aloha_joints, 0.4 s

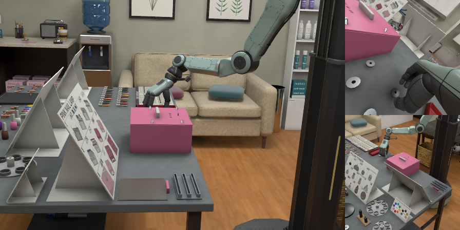R joints 43 22 67 34 -72 -69, 577 -296 48, 1 0 -100, 94 34 1, 40, tips 19 27 149, 27 85 150, 5 85 150, -16 86 145. Torso joints 733. Base. Camera 698 1608 577, -10 -96 -27, -100 9 4
[0.743, 0.380, 1.161, 0.599, -1.262, -1.200, 0.34, 0.019, 0.027, 0.149, 0.027, 0.085, 0.150, 0.005, 0.085, 0.150, -0.016, 0.086, 0.145, 0.733, 0.000, 0.000, 0.000]

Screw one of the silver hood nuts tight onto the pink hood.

[0.734, 0.373, 1.102, 0.603, -1.208, -1.227, 0.35, 0.019, 0.026, 0.149, 0.027, 0.085, 0.150, 0.005, 0.085, 0.150, -0.016, 0.086, 0.145, 0.733, 0.000, 0.000, 0.000]
